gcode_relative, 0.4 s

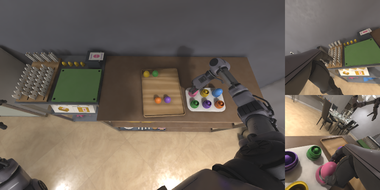R 336 -536 72, 0 0 -100, 0 100 0, 41, tips 15 18 125, 23 73 126, 5 74 126, -12 43 55, -28 40 51. L 594 426 366, 0 0 -100, -100 0 0, 96, tips 15 12 123, 26 -105 124, 5 -106 125, -16 -106 122, -40 -102 103. Camera 210 -28 850, 33 -19 -92, -49 -87 0

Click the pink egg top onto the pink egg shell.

T1 G91 G1 X0.8 Y-1.8 Z-10.6 A0.0 B0.0 C0.0 S26.5
T1 M100 (thumb) -0.2 -11.5 2.4
T1 M100 (index) 1.0 5.1 1.1
T1 M100 (middle) 0.0 6.0 2.0
T2 G91 G1 X0.0 Y0.1 Z0.0
